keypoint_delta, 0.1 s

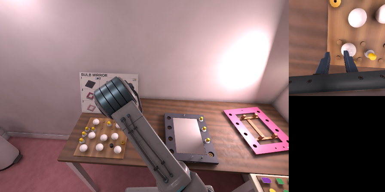R -137 706 544, 0 100 0, -99 0 -10, 31. Base. Camera 782, 0 67 75, 100 0 0

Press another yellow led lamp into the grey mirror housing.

R445500512500501500500500500
